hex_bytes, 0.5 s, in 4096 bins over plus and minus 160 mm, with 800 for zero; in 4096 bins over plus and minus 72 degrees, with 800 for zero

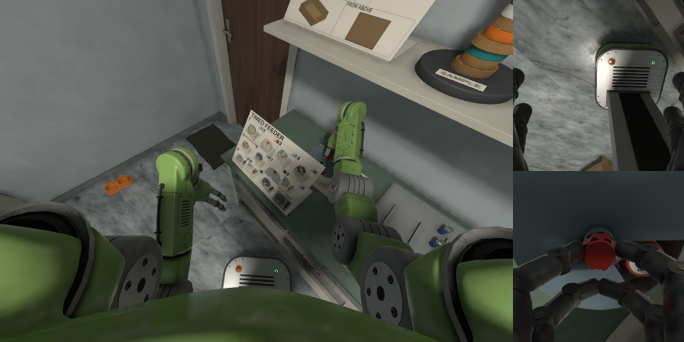R 349 670 508, 1 100 0, -32 0 -95, 25, tips 19 -19 146, 18 22 146, -18 5 141, -18 -5 141. L -195 604 236, 0 100 0, 100 0 -6, 126, tips 18 74 147, 18 -74 147, -18 -74 147, -18 74 147. Base. Camera 784, 0 85 53, 100 0 0

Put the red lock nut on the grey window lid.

86775D8037FF807E9AEB2800800800800800800800800800800800800800800800800800800000800800800800800800800800800800800800800800800
